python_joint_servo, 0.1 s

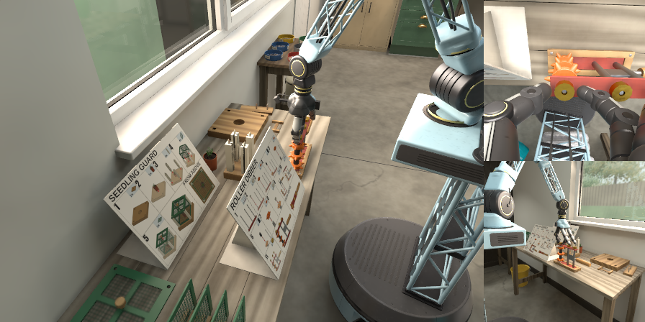R joints -45 29 -32 131 34 28 65, 518 143 188, 0 0 -100, 20 -98 0, 35, tips 0 -30 176, 30 122 160, 0 28 179, -30 123 159. Torso joints 519. Camera 125 1133 877, 44 -66 -61, -84 -54 -3
arm.servo_j([-0.788, 0.514, -0.559, 2.281, 0.585, 0.483, 1.129])
arm.gripper.move(0.035)
arm.move_thumb(0.000, -0.030, 0.176)
arm.move_index(0.030, 0.122, 0.160)
arm.move_middle(0.000, 0.028, 0.179)
arm.move_ring(-0.030, 0.123, 0.159)
torso.move(0.519)

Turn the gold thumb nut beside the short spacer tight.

arm.servo_j([-0.677, 0.484, -0.433, 2.283, 0.464, 0.453, 0.774])
arm.gripper.move(0.036)
arm.move_thumb(0.000, -0.031, 0.176)
arm.move_index(0.030, 0.126, 0.156)
arm.move_middle(0.000, 0.028, 0.178)
arm.move_ring(-0.030, 0.125, 0.156)
